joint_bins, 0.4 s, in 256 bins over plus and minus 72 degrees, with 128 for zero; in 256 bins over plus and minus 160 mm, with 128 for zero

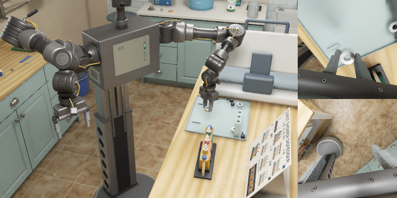R joints -19 132 16 113 -65 32 134, 418 -476 407, 0 0 -100, 0 -100 0, 110. L joints 86 57 -112 133 -73 -19 69, 344 345 124, 0 0 -100, 100 -9 0, 33. Torso joints 926. Base. Camera 1488 -884 1230, -69 50 -53, 60 80 -3

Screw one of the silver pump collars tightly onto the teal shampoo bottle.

128 128 128 128 128 128 128 255 144 101 124 111 132 146 138 52 127 128 128 128
